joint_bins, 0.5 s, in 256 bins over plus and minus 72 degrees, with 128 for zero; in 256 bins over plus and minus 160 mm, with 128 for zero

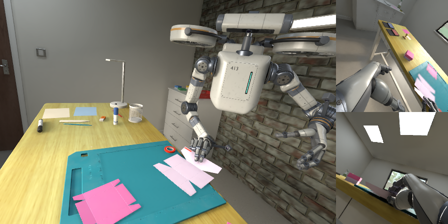R joints -14 13 -40 87 -119 -63 132, 404 -100 926, 92 -10 -38, 36 -18 91, 0, tips 15 41 124, 24 51 125, 6 51 125, -9 40 58, -21 39 53. L joints -29 50 19 133 67 -48 72, 373 182 1046, 19 -86 -48, -87 -38 33, 96, tips 15 12 123, 21 -106 124, 4 -106 125, -13 -107 122, -28 -104 102. Torso joints 679. Camera 976 -86 1272, -92 -26 -29, -31 94 12

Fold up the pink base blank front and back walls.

125 126 132 176 196 138 62 0 128 128 128 128 128 128 128 128 128 128 129 127 128 129 127 128 128 128 128 128 128 128 255 128 128 128 128 128 128 128 128 128 128 128 128 128 128 128 128
